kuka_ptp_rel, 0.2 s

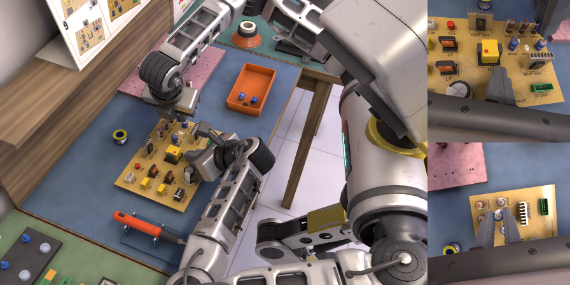R joints 109 26 -108 93 -79 102 -16, 443 -170 835, -7 -37 -92, -98 19 0, 14. L joints 74 14 -90 122 25 -83 78, 402 -90 789, 67 -40 -63, -51 -86 0, 0. Torso joints 229. Base. Camera 292 487 1535, 7 -64 -76, -99 -14 3

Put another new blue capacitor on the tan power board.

R: PTP_REL {A1 -1.97, A2 -1.27, A3 -0.57, A4 -1.07, A5 -0.11, A6 -0.94, A7 3.32}
R: GRIP(0.4)
